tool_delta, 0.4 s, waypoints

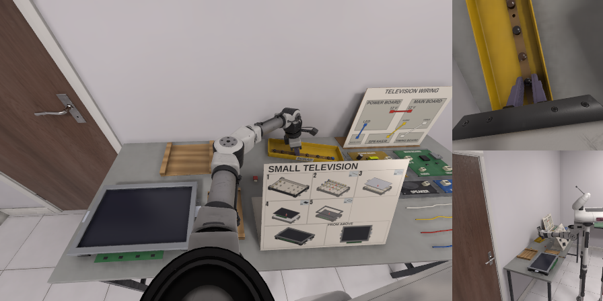R 356 604 575, 39 92 -7, -19 0 -98, 17. Base. Camera 623, 0 72 70, 100 0 0

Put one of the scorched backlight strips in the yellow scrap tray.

R500500500500500500511 B500500500
